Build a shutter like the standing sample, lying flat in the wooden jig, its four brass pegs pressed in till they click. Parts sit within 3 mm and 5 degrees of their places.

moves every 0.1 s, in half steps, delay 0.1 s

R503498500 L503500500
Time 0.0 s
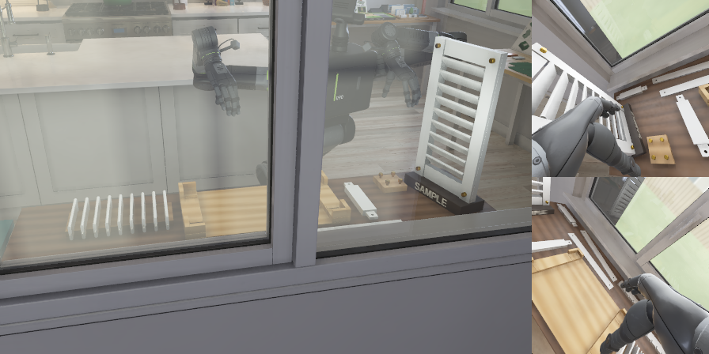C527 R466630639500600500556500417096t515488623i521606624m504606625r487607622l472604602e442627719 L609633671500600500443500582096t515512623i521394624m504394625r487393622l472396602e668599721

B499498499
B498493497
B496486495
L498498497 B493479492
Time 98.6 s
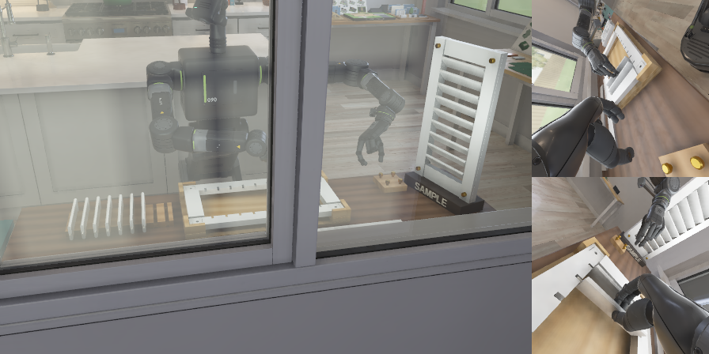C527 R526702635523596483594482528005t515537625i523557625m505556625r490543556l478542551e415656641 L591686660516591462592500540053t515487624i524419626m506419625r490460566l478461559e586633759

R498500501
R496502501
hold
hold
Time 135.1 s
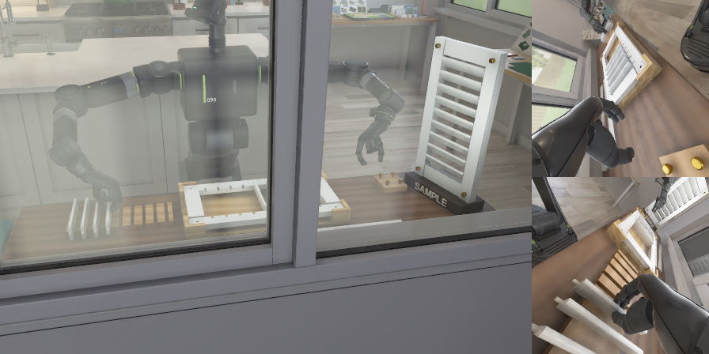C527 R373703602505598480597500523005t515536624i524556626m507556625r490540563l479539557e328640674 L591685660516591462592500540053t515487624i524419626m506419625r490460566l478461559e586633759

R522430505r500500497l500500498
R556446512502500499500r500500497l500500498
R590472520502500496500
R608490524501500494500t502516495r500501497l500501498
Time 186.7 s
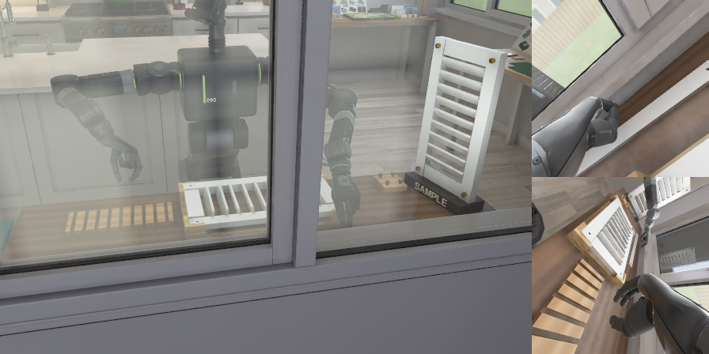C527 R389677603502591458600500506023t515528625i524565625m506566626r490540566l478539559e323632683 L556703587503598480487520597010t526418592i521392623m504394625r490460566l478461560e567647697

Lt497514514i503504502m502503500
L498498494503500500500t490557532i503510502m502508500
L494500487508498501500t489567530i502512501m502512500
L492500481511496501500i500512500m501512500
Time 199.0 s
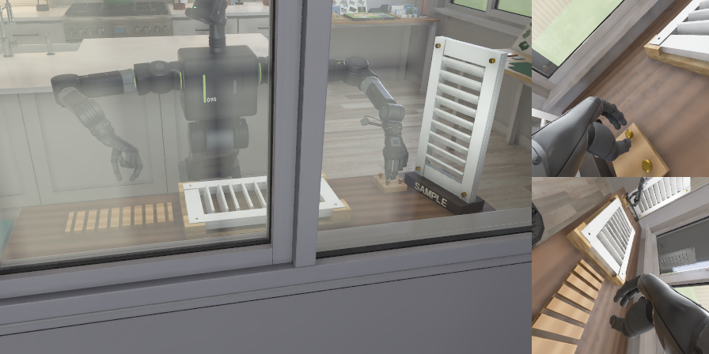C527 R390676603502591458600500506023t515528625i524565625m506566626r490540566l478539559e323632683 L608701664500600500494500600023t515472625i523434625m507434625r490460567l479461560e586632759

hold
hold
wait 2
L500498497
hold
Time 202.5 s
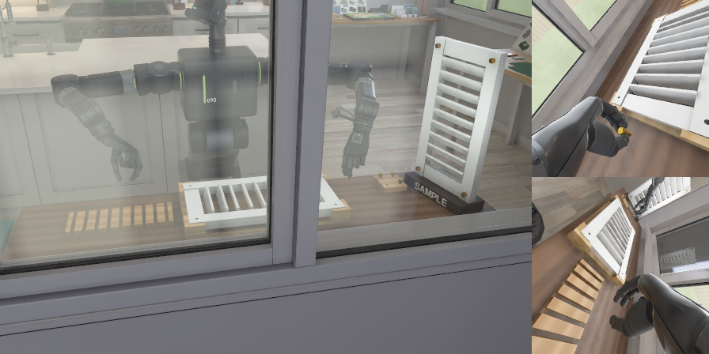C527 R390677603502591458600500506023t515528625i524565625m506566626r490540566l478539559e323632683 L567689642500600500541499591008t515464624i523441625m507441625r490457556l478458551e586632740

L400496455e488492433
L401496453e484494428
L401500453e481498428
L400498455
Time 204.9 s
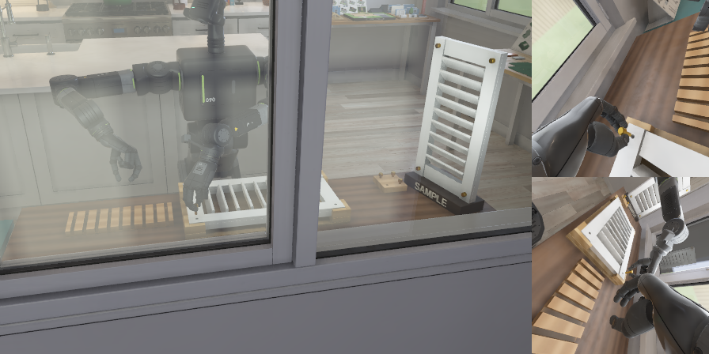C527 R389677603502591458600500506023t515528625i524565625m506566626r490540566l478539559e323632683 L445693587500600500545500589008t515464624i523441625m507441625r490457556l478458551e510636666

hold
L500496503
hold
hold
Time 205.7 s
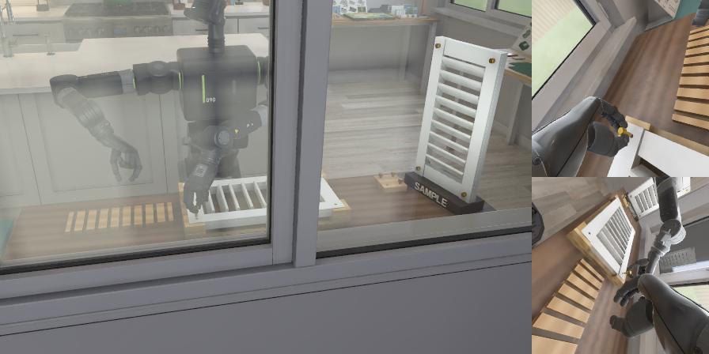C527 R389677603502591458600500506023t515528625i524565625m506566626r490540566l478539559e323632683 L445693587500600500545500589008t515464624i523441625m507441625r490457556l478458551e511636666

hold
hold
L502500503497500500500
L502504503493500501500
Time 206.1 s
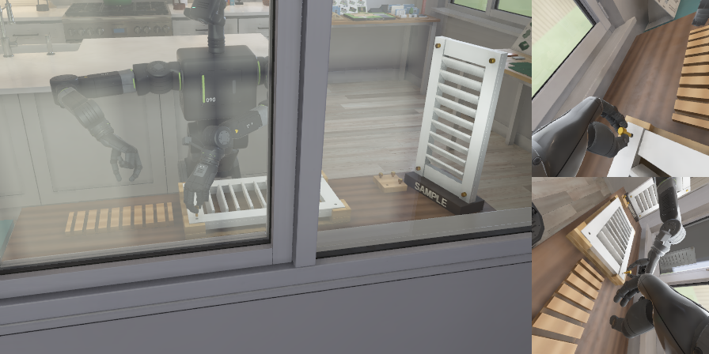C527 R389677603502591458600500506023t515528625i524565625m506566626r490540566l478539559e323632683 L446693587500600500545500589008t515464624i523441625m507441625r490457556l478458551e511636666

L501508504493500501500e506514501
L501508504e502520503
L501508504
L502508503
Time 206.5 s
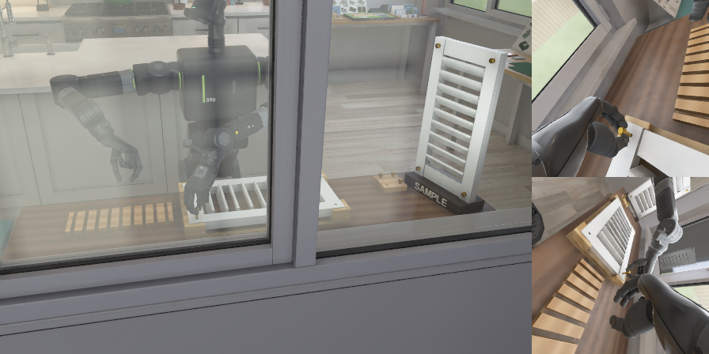C527 R389677603502591458600500506023t515528625i524565625m506566626r490540566l478539559e323632683 L445695587500600496545504589008t515464624i523441625m507441625r490457556l478458551e512639666

L502508503
L501508502
L501504502
hold
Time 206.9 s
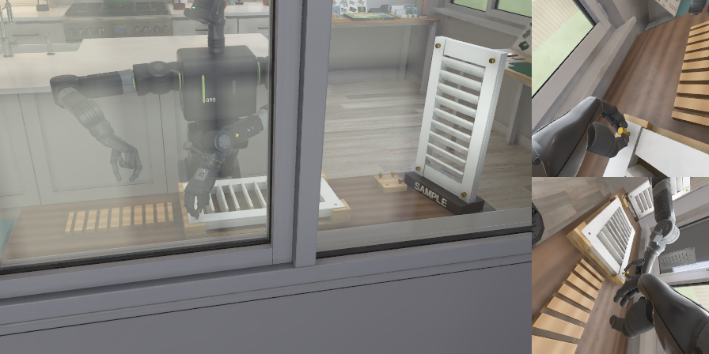C527 R389677603502591458600500506023t515528625i524565625m506566626r490540566l478539559e323632683 L446697587500600496545504589008t515464624i523441625m507441625r490457556l478458551e512640667

hold
Lt500496499i500502500m500502499
Lt500501500i500501500m500500501
Li500499500m500499500
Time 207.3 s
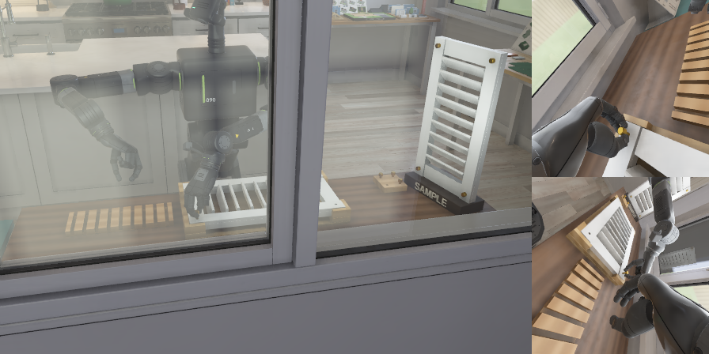C527 R389677603502591458600500506023t515528625i524565625m506566626r490540566l478539559e323632683 L446697587500600496545504589009t515464624i523440625m507441625r490457556l478458551e512640667

Lt500501500i500498500m500498500
Lt500502500i500497500m500497500
Lt500503500i500497500m500497500
Lt500503500i500497500m500496500
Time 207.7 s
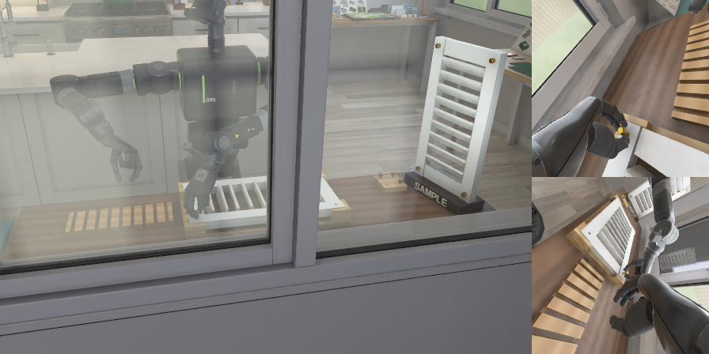C527 R389677603502591458600500506023t515528625i524565625m506566626r490540566l478539559e323632683 L446698587500600496545503589014t515467624i524438625m507438626r490457556l478458551e512640667

Lt500503500r500501502l500500503
Lt500503500r500502506l501502505
Li500499500r500501504l501503506
Lr500501506l500501503
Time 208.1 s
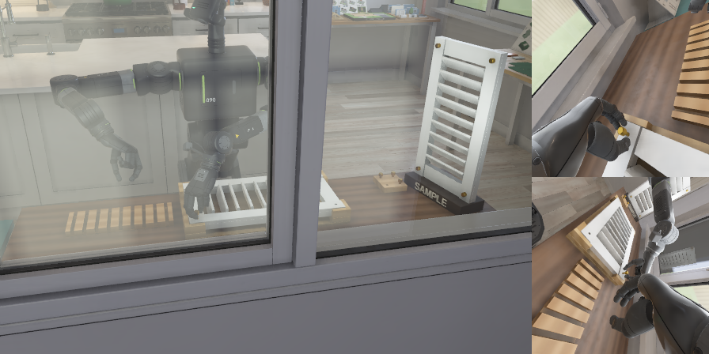C527 R389677603502591458600500506023t515528625i524565625m506566626r490540566l478539559e323632683 L446697587500600496545504589021t515471624i524435625m507435625r490459560l478459555e512640667

Lr500501505l500500502
L500484503501500502500r500502503l500500502
L501464502506500501500r500500502
L498460491507500499500r500500501
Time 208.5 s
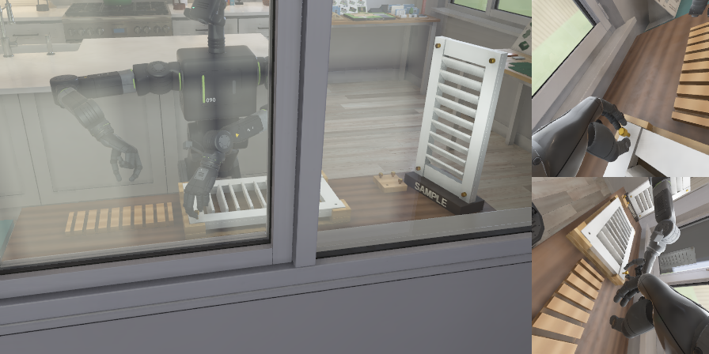C527 R389677603502591458600500506023t515528625i524565625m506566626r490540566l478539559e323632683 L446694587499600498545502589022t515471624i524435625m507435625r490460565l478460558e512639666

L487476474
L484498474
L490514487l501501501
L500522500
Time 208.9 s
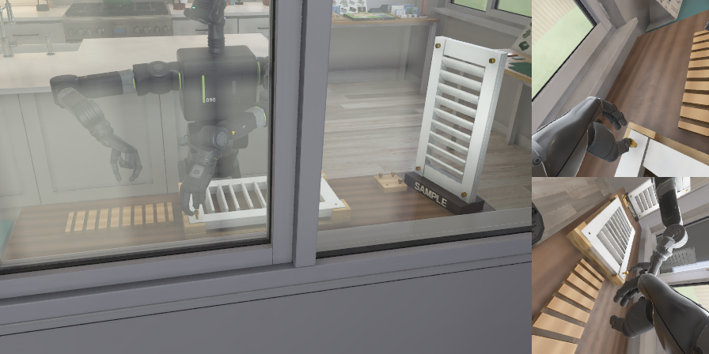C527 R389677603502591458600500506023t515528625i524565625m506566626r490540566l478539559e323632683 L443693582500600500545500589021t515471624i524435625m507435625r490460566l478461559e503639666

L505526503
L505534503t499502501
L504544502
L504550499t499504502
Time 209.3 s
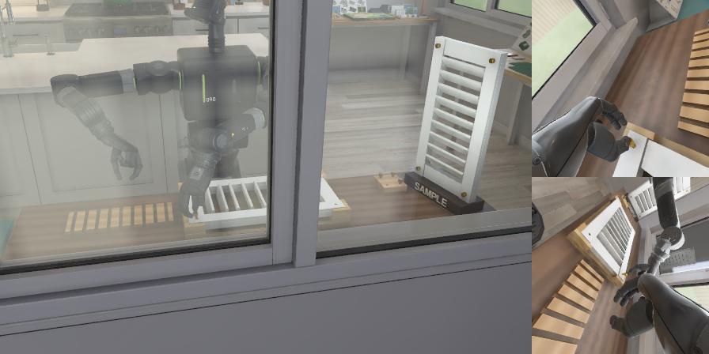C527 R389676604502591458600500506023t515528625i524565625m506566626r490540566l478539559e323632683 L443694583499600499545501589019t515468623i524435625m507435625r490460566l479461560e502639666

Lt499505503
Lt500506503
Lt500507503
L509550498t500508503
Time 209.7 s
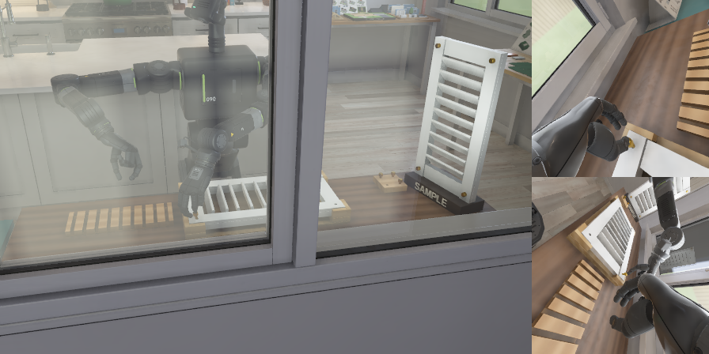C527 R389676604502591458600500506023t515528625i524565625m506566626r490540566l478539559e323632683 L442694583499600500545500589019t515468623i524435625m507435625r490460566l479461560e500640666

hold
Lt500508503
L509554498t501509503
L509558498
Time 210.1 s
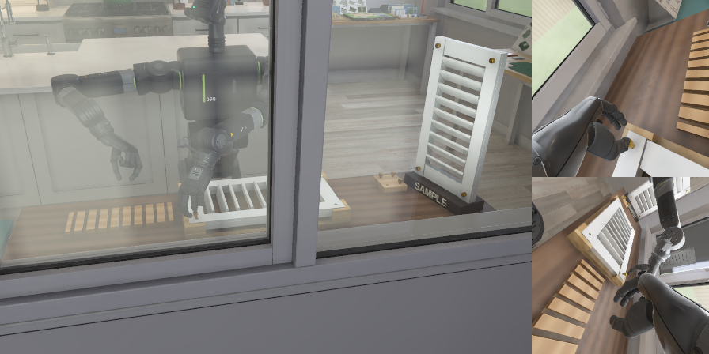C527 R389676604502591458600500506023t515528625i524565625m506566626r490540566l478539559e323632683 L442694583500600500545500589020t514469624i524435625m507435625r490460566l479461560e500640666

L510562500t501510503
R502502493 L502504493500500500500
hold
R503498498 Lt502505501
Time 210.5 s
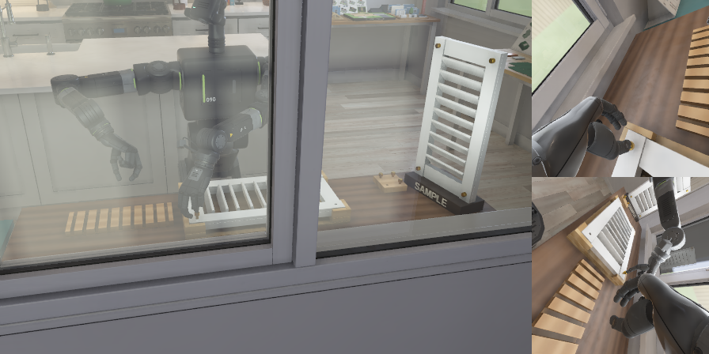C527 R389677603502591458600500506023t515528625i524565625m506566626r490540566l478539559e323632683 L442694582500600502545498589027t515477626i524435625m507435626r490460566l479461560e499640666

Lt500496499
Lt500494498
L502496506498500501500t500494498
L500492503t500496498
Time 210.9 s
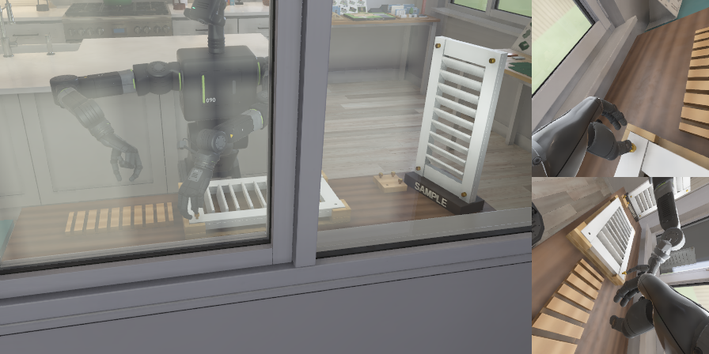C527 R389677603502591458600500506023t515528625i524565625m506566626r490540566l478539559e323632683 L442694582500600500545500589024t515474625i524435625m507435626r490460566l479461560e500640666

L501490502t500499499
L507494505
L511498507
hold
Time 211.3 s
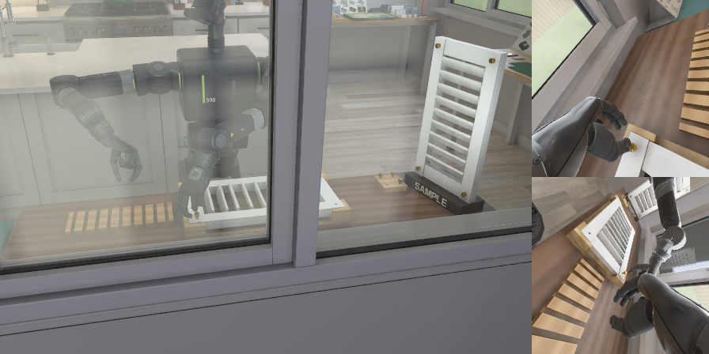C527 R389677603502591458600500506023t515528625i524565625m506566626r490540566l478539559e323632683 L443693582500600500545500589022t515472624i524435625m507435626r490460566l479461560e502639666

hold
hold
hold
hold
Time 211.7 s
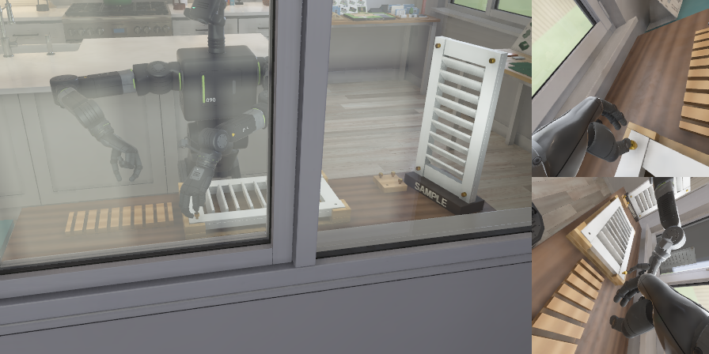C527 R389677603502591458600500506023t515528625i524565625m506566626r490540566l478539559e323632683 L443694582500600500545500589022t515472624i524435625m507435626r490460566l479461560e502640666

L500500500
L499504498
L498510501
L501514502
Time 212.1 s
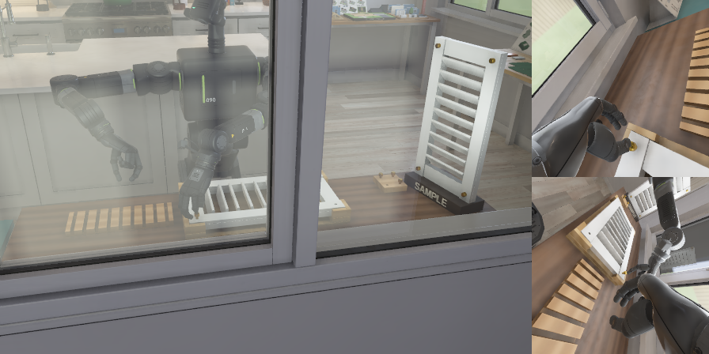C527 R389677603502591458600500506023t515528625i524565625m506566626r490540566l478539559e323632683 L443694581499600500545500589022t515472624i524435625m507435626r490460566l479461560e501640666

L502516503
L502522503t499501501
L504522502
Lt499504502
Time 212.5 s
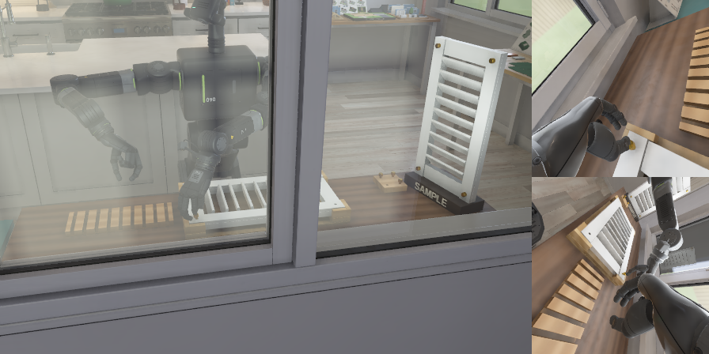C527 R389677603502591458600500506023t515528625i524565625m506566626r490540566l478539559e323632683 L442695582499600500545500589019t516469623i524435625m507435626r490460566l479461560e500641667

hold
Lt498506502
Lt498507502
L508520504
L511522507t498508502
L512526506
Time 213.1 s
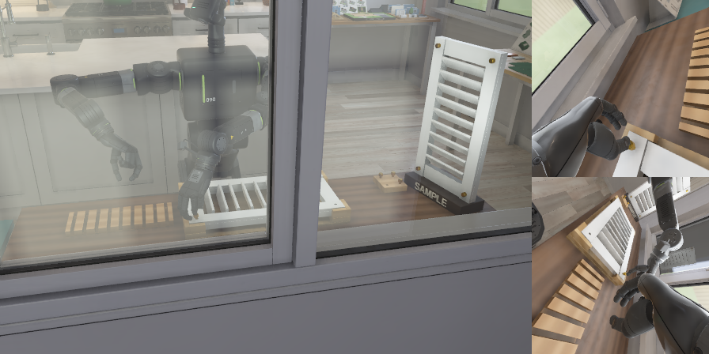C527 R389677603502591458600500506023t515528625i524565625m506566626r490540566l478539559e323632683 L442695582499600500545500589018t515468624i524435625m507435626r490460566l479461560e500641667

L511526504t499508501
L509524505
L511524507t498508501
L509524505t498509502
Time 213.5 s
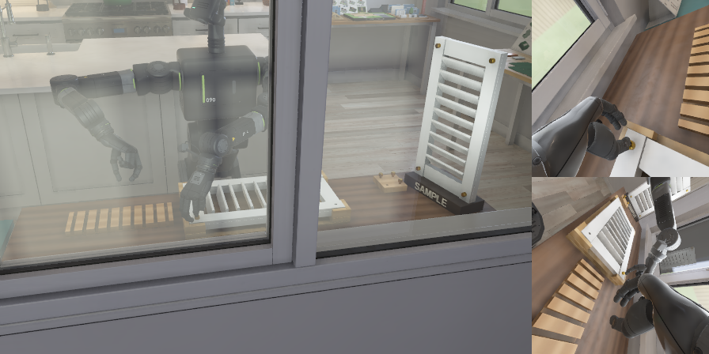C527 R389677603502591458600500506023t515528625i524565625m506566626r490540566l478539559e323632683 L443697582499600500545500589020t516469624i524435625m507435626r490460566l479461560e502642667

Lt498511502
Lt498512502
Lt498513502
L508520504t497514502
L508504504t497515503
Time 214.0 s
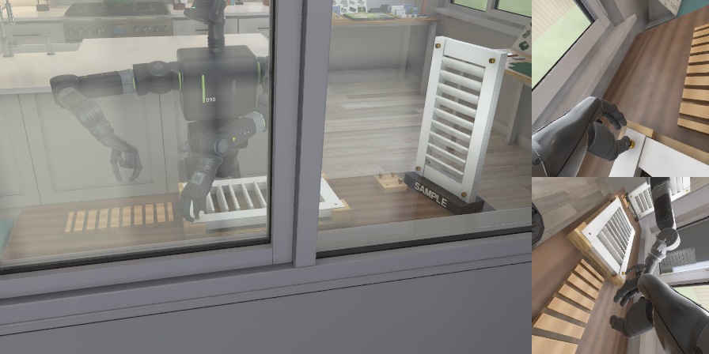C527 R389677603502591458600500506023t515528625i524565625m506566626r490540566l478539559e323632683 L443697583499600500545500589019t516468623i524435625m507435626r490460566l479461560e502642667

L512484506
L533466519499498498500t497514502e556476499
L557456536497496500500t500498500e595468504
L581468550498494501500t502491499e615476513
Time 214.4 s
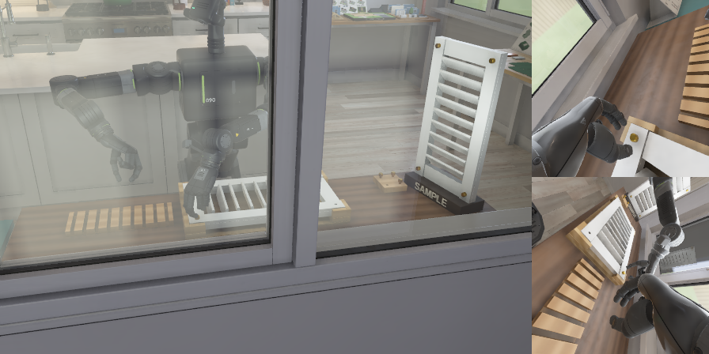C527 R389677603502591458600500506023t515528625i524565625m506566626r490540566l478539559e323632683 L450692586500600500544500590032t513482626i524435625m507435626r490460566l479461560e514638667

L593488559500494500500
L598498562503494500500t501494499
L600500564503494500500
L598500562500494500500e600494548
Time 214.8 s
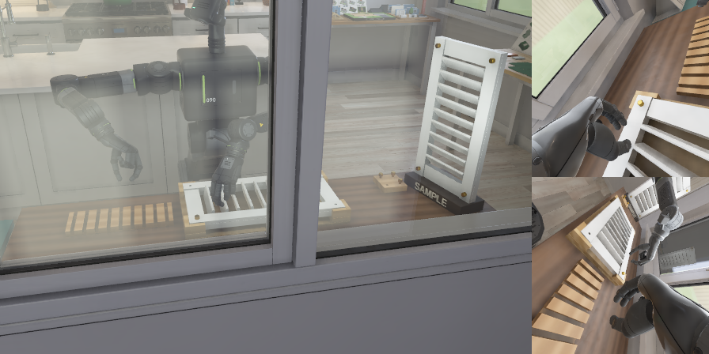C527 R389677603502591458600500506023t515528625i524565625m506566626r490540566l478539559e323632683 L470691598500600500540500592023t515473625i524435625m507435626r490460566l479461560e539637673

L598500562500494500500e594492553
L601500563503494500500e589494560
L600500561503494500500e582498565
L597498561502494499500e576496570
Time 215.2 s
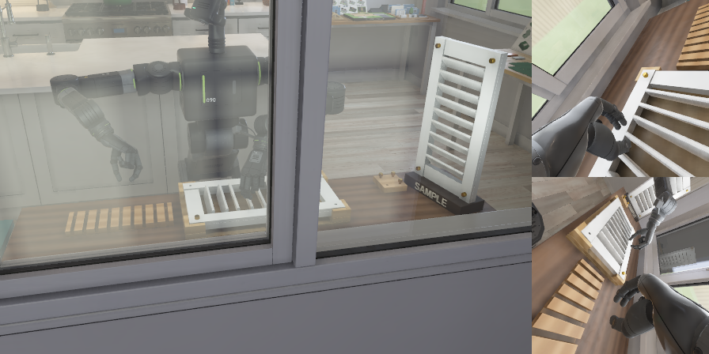C527 R389677603502591458600500506023t515528625i524565625m506566626r490540566l478539559e323632683 L488691609499600500536501593023t515472625i524435625m507435626r490460566l479461560e554636683

L598500562502494499500e571496576
L598500562500494500500e566498583
L597500561501494502500e561496587
L597500561503494500500e554494587
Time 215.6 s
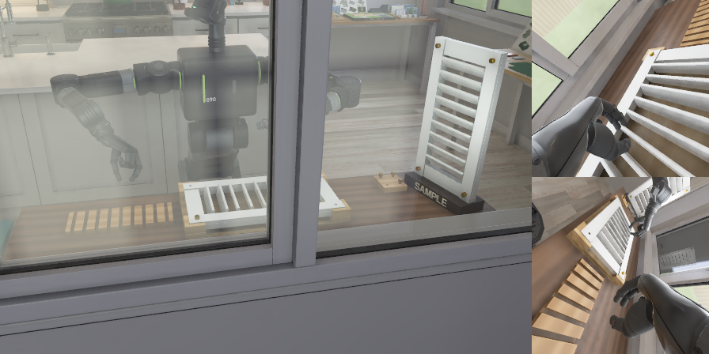C527 R389677603502591458600500506023t515528625i524565625m506566626r490540566l478539559e323632683 L509691621500600499532501595023t515472625i524435625m507435626r490460566l479461560e571635699

L597500561502494499500e548494592
L597500561500494500500e541490593
L597500561500494500500
L597500561
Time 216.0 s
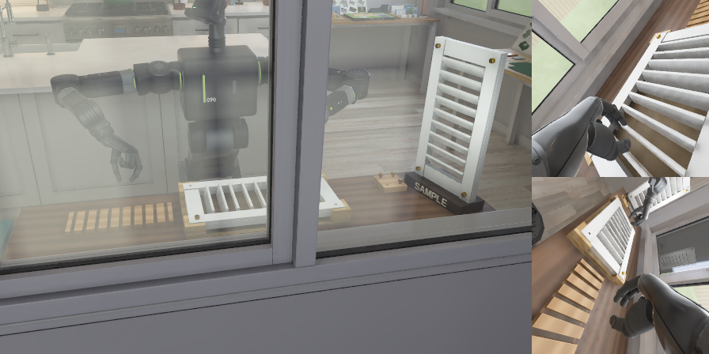C527 R389677603502591458600500506023t515528625i524565625m506566626r490540566l478539559e323632683 L530692634500600499527501596023t515472625i524435625m507435626r490460566l479461560e581634719

L597498561500494500500
L597500561501494502500
L597502561503494500500
L596502559502494499500
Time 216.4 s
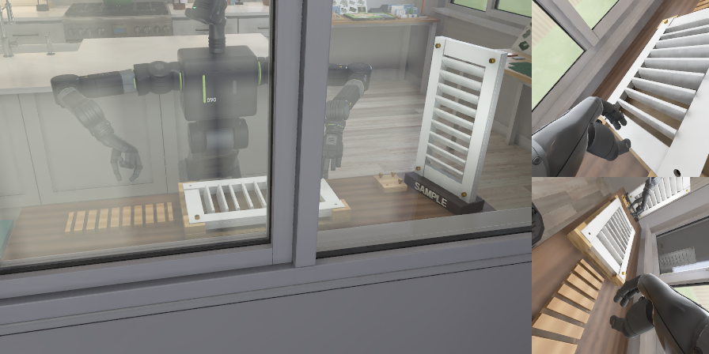C527 R389677603502591458600500506023t515528625i524565625m506566626r490540566l478539559e323632683 L551692647499600500524501597023t515472625i524435625m507435626r490460566l479461560e586633740

L599500560500494500500
L596500559500494500500
L596500559500494500500
L596500559500494500500
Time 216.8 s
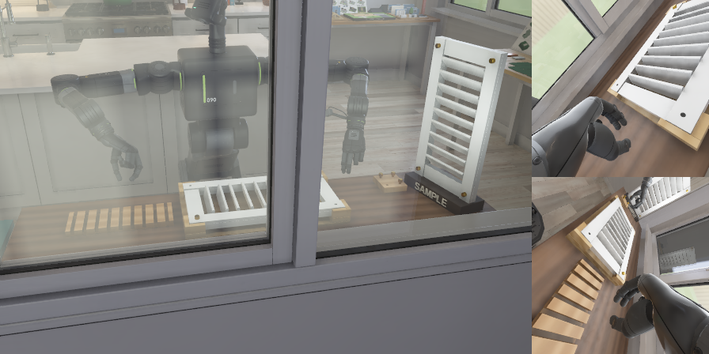C527 R390677603502591458600500506023t515528625i524565625m506566626r490540566l478539559e323632683 L572692659500600500519500598023t515472625i524435625m507435626r490460566l479461560e586631757

L597500558500494500500
L597500558502494499500
L595504558502494499500
L582520552500494500500
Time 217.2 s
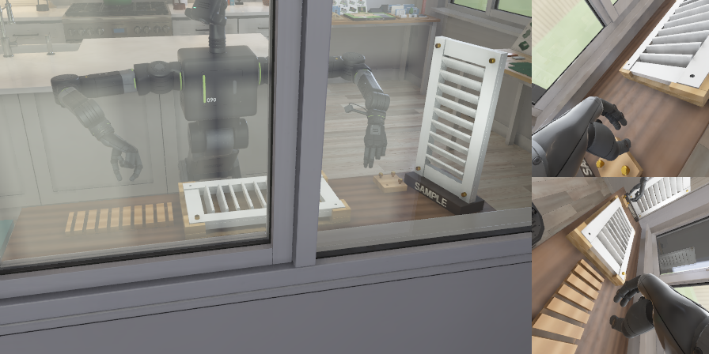C527 R390677603502591458600500506023t515528625i524565625m506566626r490540566l478539559e323632683 L593692671500600500515500599023t515472625i524435625m507435626r490460566l479461560e584630769

L571536544
L540542524502498499500
L516540508
L503524500
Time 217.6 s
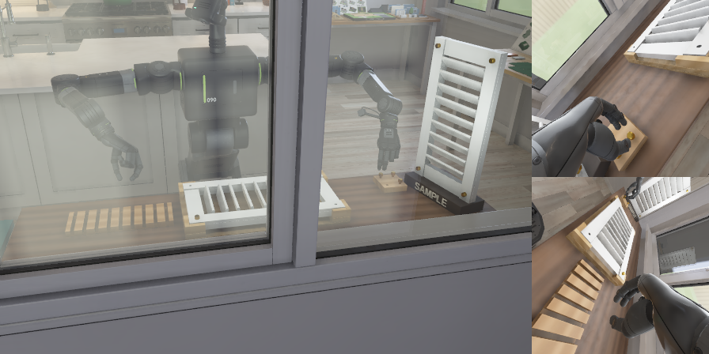C527 R390677603502591458600500506023t515528625i524565625m506566626r490540566l478539559e323632683 L605700679500600500512500599023t515472625i524435625m507435626r490460566l479461560e583629772

hold
hold
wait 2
L499498498
L496500495
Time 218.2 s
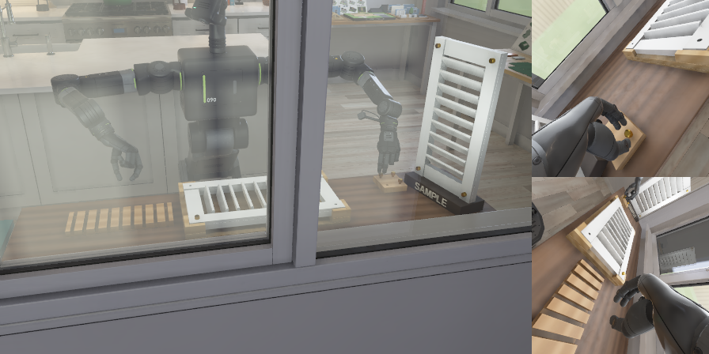C527 R390677603502591458600500506023t515528625i524565625m506566626r490540566l478539559e323632683 L605702679500600500512500599023t515472625i524435625m507435626r490460566l479461560e583629771

hold
hold
hold
L500514500t500494500i500505500m500506500
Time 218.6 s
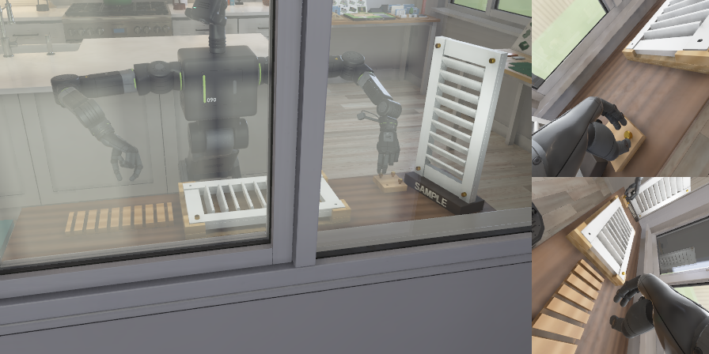C527 R390677603502591458600500506023t515528625i524565625m506566626r490540566l478539559e323632683 L605702679500600500512500599023t515472625i524435625m507435626r490460566l479461560e583630770

L500528500
L502530499t500494500i500505500m500506500
L500522500t500494500i500505500m500505500
L500512500t500496499i500501500m500502499
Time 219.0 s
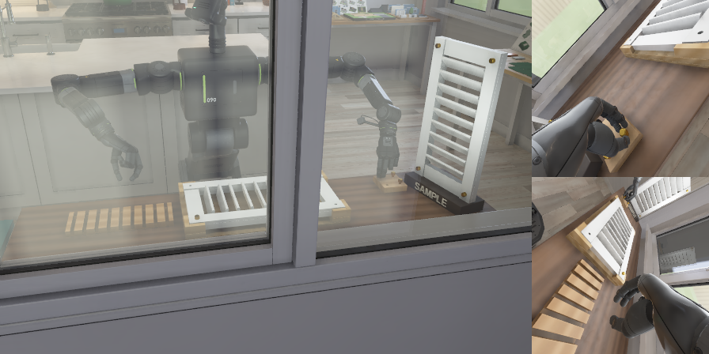C527 R390677603502591458600500506023t515528625i524565625m506566626r490540566l478539559e323632683 L605707679500600500512500599010t515466625i524441626m507441626r490460566l479461560e584630769

Lt501492497i499502499m499503498r500499498l500499498
Lt501490496i499503498m499503497r500500497l501500497
Li499504498m500504498r500500497l501500497
Lt501491497i499505498m500505498r500500497l501499497
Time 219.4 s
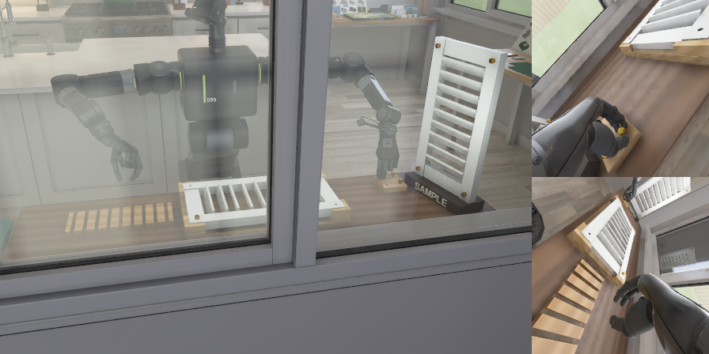C527 R390677603502591458600500506023t515528625i524565625m506566626r490540566l478539559e323632683 L605708679500600500512500599009t515465624i523441625m506441625r490460564l479461557e584630769

Lr500500497l501500498
L499496498r500500497l500500498
L499492498r500500497l500500498
L500478500
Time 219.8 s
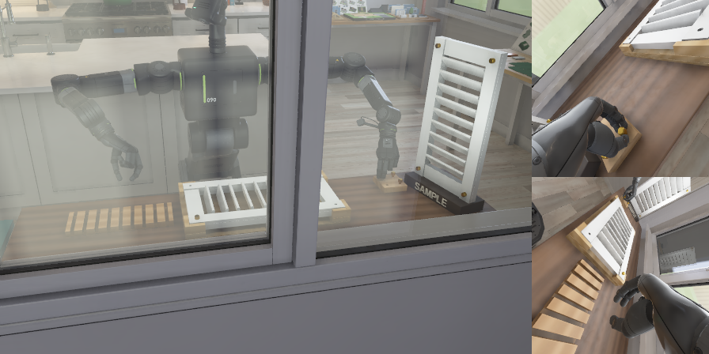C527 R390677603502591458600500506023t515528625i524565625m506566626r490540566l478539559e323632683 L605708679500600500512500599008t515465624i523441625m506442625r490460560l479460554e584630769

L499460498r500499497l500499498
L493442498
L481432492500504500500
L451444477501512502500r500499499l500499499
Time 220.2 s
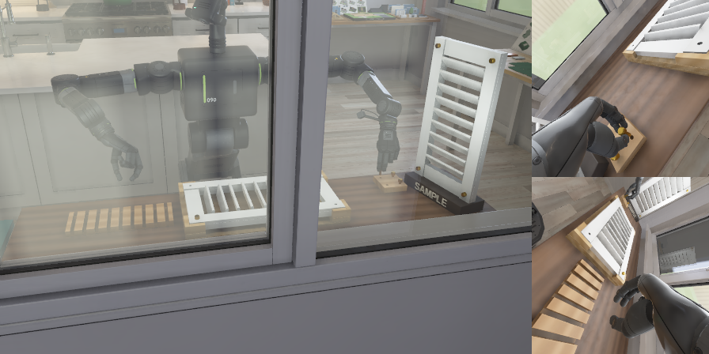C527 R390677603502591458600500506023t515528625i524565625m506566626r490540566l478539559e323632683 L604699678500600500512500599008t515465624i523441625m506442625r490459557l478459552e583629771

L420464464501520502500
L404480456500524500500
L400486455500524500500r499499499
L400488455500524500500
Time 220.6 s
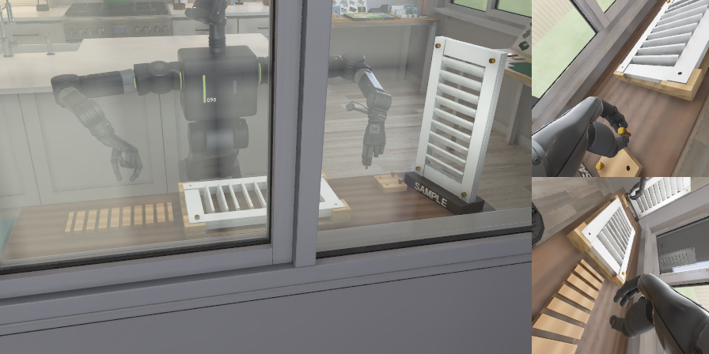C527 R390677603502591458600500506023t515528625i524565625m506566626r490540566l478539559e323632683 L584691670500600500529500596008t515465624i523441625m506442625r490458556l478458551e584630767

L401488456498522501500
L398488459498520501500e509502454
L396490465501516502500e511498453
L394492470500512500500
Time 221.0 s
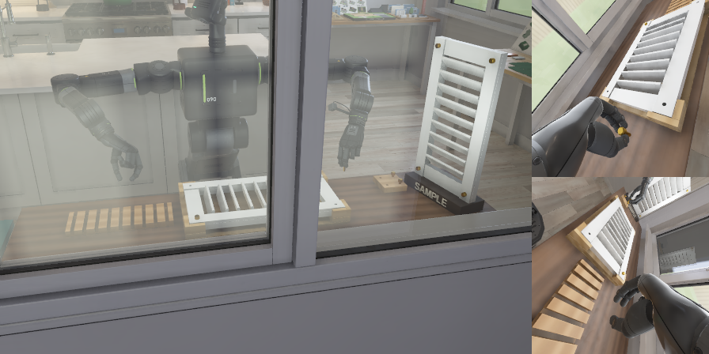C527 R390676603502591458600500506023t515528625i524565625m506566626r490540566l478539559e323632683 L565689662500600500541500591008t515465624i523441625m506442625r490458556l478458551e586631761

L393496475500506500500
L391496479
L392498484t500491498m500504499r500499500
L392498484
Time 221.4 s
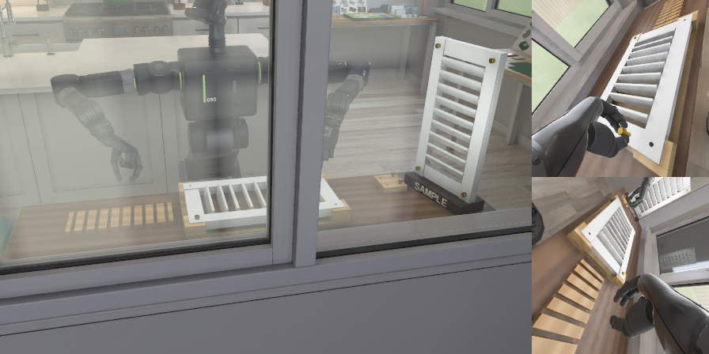C527 R389677603502591458600500506023t515528625i524565625m506566626r490540566l478539559e323632683 L542689657500600500545500589008t515465624i523441625m506442625r490458556l478458551e587631750

L392498484e496502424
L392500484
L392498484
L392498484
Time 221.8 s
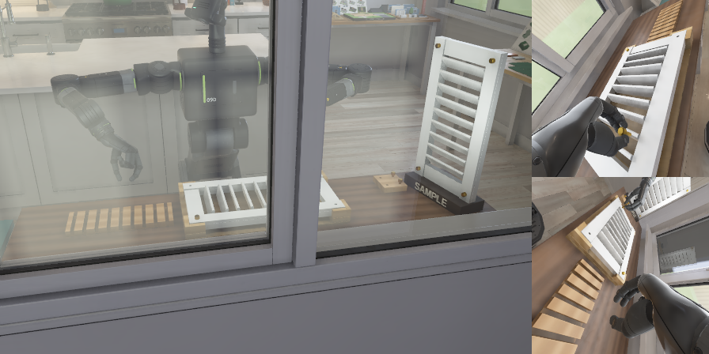C527 R389677603502591458600500506023t515528625i524565625m506566626r490540566l478539559e323632683 L516689653500600500545500589008t515465625i523441625m506441625r490457556l478458551e584633728

L392498484
L392498484e456510394
L392498484e449506395
L392498484e438508396
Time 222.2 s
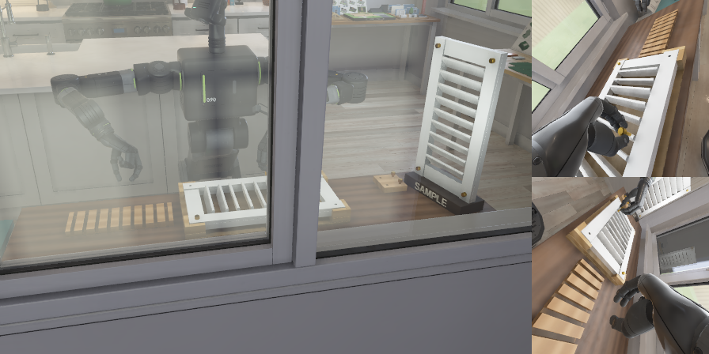C527 R389677603502591458600500506023t515528625i524565625m506566626r490540566l478539559e323632683 L492688650500600500545500589008t515465625i523441625m506441625r490457556l478458551e575635706

L394498485e429512401
L394498485e421512407
L395498484e414512415
L395496484e410508423
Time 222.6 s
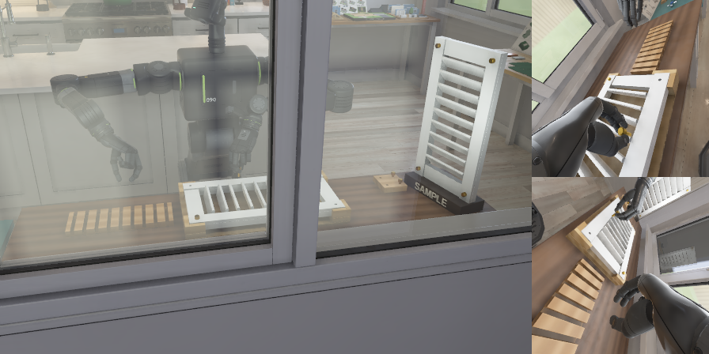C527 R389677603502591458600500506023t515528625i524565625m506566626r490540566l478539559e323632683 L469689646500600500545500589009t515465625i523441625m506441625r490457556l478458551e558638686

L394498485e403506429
L395498487e399506437
L395498487e396504447
L400500487
